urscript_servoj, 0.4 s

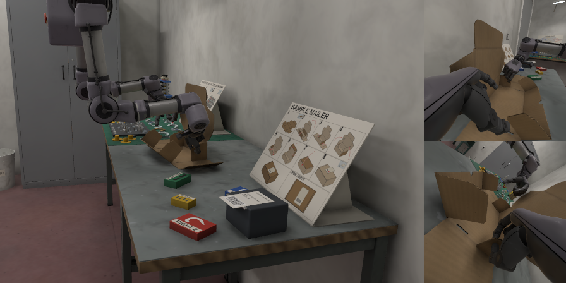R joints -1 -3 98 47 -82 -99, 428 -102 39, 33 21 -92, -6 98 20, 0, tips 15 36 109, 21 48 109, 5 45 62, -12 43 55, -28 40 51. L joints -4 18 105 80 -80 -28, 370 150 119, -32 -61 -72, -71 66 -24, 49, tips 15 -2 125, 24 -90 126, 5 -44 74, -11 -40 66, -27 -38 60. Torso joints 581. Base. Camera -48 -1474 420, 36 91 -23, 93 -36 3
servoj([-0.0104, -0.0547, 1.7114, 0.8165, -1.4268, -1.7304]) # right
rq_move(255) # right
set_thumb([0.015, 0.036, 0.109]) # right
set_index([0.021, 0.048, 0.109]) # right
set_middle([0.005, 0.045, 0.062]) # right
set_ring([-0.012, 0.043, 0.055]) # right
set_little([-0.028, 0.040, 0.051]) # right
servoj([-0.0746, 0.3200, 1.8289, 1.4011, -1.3988, -0.4973]) # left
rq_move(124) # left
set_thumb([0.015, -0.002, 0.125]) # left
set_index([0.024, -0.090, 0.126]) # left
set_middle([0.005, -0.044, 0.074]) # left
set_ring([-0.011, -0.040, 0.066]) # left
set_little([-0.027, -0.038, 0.060]) # left
set_torso([0.581])
set_base([0.000, 0.000, 0.0000])

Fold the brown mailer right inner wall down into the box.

servoj([-0.0097, -0.0524, 1.7025, 0.8211, -1.4224, -1.7338]) # right
set_thumb([0.020, 0.058, 0.097]) # right
set_index([0.020, 0.028, 0.090]) # right
set_little([-0.027, 0.040, 0.051]) # right
servoj([-0.1824, 0.3397, 1.8336, 1.4847, -1.1516, -0.0443]) # left
rq_move(128) # left
set_thumb([0.014, -0.002, 0.125]) # left
